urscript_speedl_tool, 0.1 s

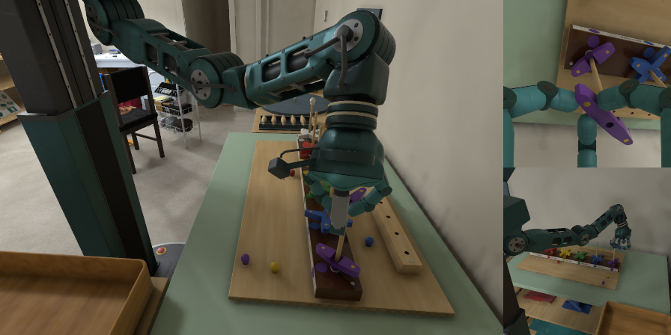R 137 284 327, 13 98 12, 37 -16 92, 19, tips 0 -17 136, 17 10 137, -15 8 137. Base. Camera 476, -1 51 86, 100 1 0

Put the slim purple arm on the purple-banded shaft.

speedl(in_tool([0.003, -0.003, 0.020, 0.00, 0.00, 0.00]), a=5)
rq_move(248)
set_thumb([0.000, 0.000, 0.000])
set_index([0.000, 0.000, 0.000])
set_middle([0.000, 0.000, 0.000])
set_base([0.000, 0.000, 0.00])
